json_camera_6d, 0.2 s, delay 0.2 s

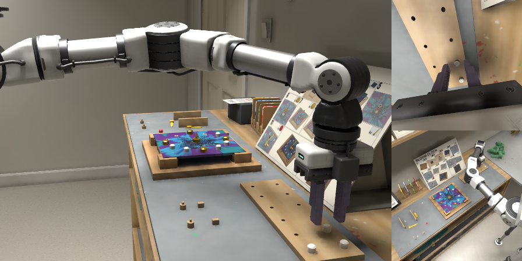R 218 139 657, 0 96 27, 98 -6 21, 31. Base. Camera 1182, 0 -96 -27
{"arm": {"position": [0.218, 0.139, 0.657], "rotation": [-0.218, -0.263, 0.940, 0.976, -0.060, 0.210], "gripper": 0.031}, "base": [0.000, 0.000, 0.000]}

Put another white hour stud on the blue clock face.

{"arm": {"position": [0.219, 0.153, 0.662], "rotation": [-0.218, -0.262, 0.940, 0.976, -0.062, 0.209], "gripper": 0.024}, "base": [0.000, 0.000, 0.000]}
